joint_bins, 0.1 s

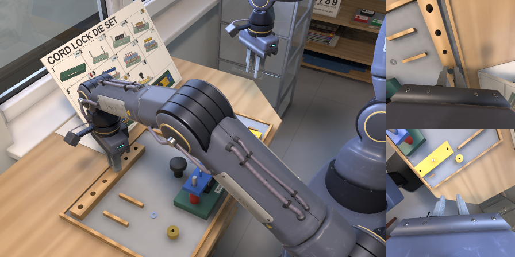R joints 7 11 2 101 -22 67 -57, 415 -306 160, 0 1 -100, 86 -51 0, 26. L joints -15 59 -5 57 -16 69 85, 621 99 50, 0 0 -100, 92 -39 0, 14. Torso joints 425. Base. Camera 147 561 740, 35 -65 -67, -88 -47 0

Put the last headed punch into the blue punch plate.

128 128 128 128 128 128 128 61 128 127 128 127 128 129 128 1 128 128 128 128
